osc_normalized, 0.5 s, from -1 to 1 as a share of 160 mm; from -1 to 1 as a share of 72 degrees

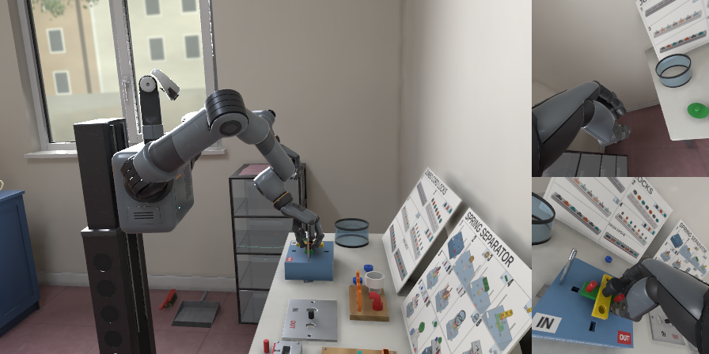R 513 -67 91, 5 -3 -100, 93 -35 6, 21, tips 16 28 124, 25 66 125, 6 66 124, -13 40 66. L 461 330 213, 0 1 -100, -96 -27 0, 21, tips 17 -28 123, 25 -66 125, 6 -66 125, -13 -40 67. Base. Camera 479 -1294 573, -7 97 -22, 100 6 -5

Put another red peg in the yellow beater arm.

[-0.037, -0.140, 0.466, 0.005, -0.005, -0.109, 0.57, 0.000, 0.000, 0.000, 0.000, 0.000, 0.000, 0.000, 0.000, 0.000, 0.000, 0.000, 0.000, 0.000, 0.000, 0.000, 0.000, 0.000, 0.000, 0.55, 0.000, 0.000, 0.000, 0.000, 0.000, 0.000, 0.000, 0.000, 0.000, 0.000, 0.000, 0.000, 0.000, 0.000, 0.000]
